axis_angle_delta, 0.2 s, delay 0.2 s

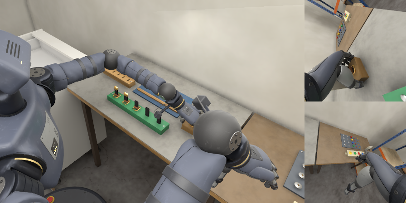R 579 -321 333, 0 0 -100, 100 0 0, 96, tips 15 -12 123, 21 106 124, 4 106 125, -13 107 122, -28 104 102. L 675 110 21, 33 19 -92, -59 80 -5, 75, tips 15 -2 125, 21 -92 125, 4 -92 125, -13 -92 122, -27 -90 109. Base. Camera 313 -547 802, 19 73 -66, 97 -22 3

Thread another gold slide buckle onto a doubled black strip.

right position: 0.0 0.0 0.0
left position: 0.0 0.1 0.0; rotation: 0.03 0.95 0.31 0.1; gripper: 9.0; thumb: 0.0 0.9 0.0; index: 0.0 -0.9 0.0; middle: 0.0 -1.0 0.0; ring: 0.0 -0.9 0.0; little: -0.1 -1.1 -0.4
base: 0.0 0.0 0.0
